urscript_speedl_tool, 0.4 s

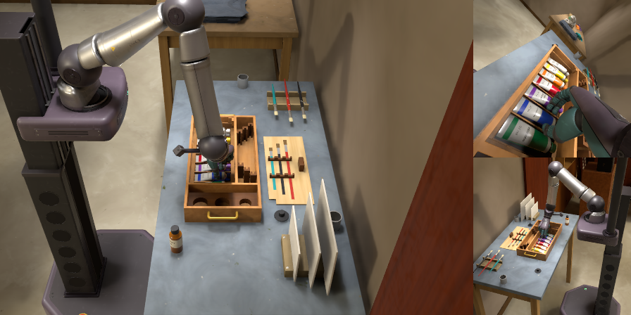R -37 1070 1118, 10 99 1, 2 -1 100, 27, tips 16 26 125, 24 68 125, 6 67 125, -10 41 62, -22 40 56. Base. Camera 1108, 1 67 74, 100 -2 0

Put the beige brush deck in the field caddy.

speedl(in_tool([-0.006, 0.001, -0.077, 0.01, 0.00, 0.04]), a=5)
rq_move(158)
set_thumb([-0.002, -0.011, 0.000])
set_index([0.000, 0.010, 0.000])
set_middle([0.000, 0.014, 0.000])
set_ring([0.000, -0.001, 0.007])
set_little([0.003, -0.002, 0.008])
set_base([0.000, 0.000, 0.000])
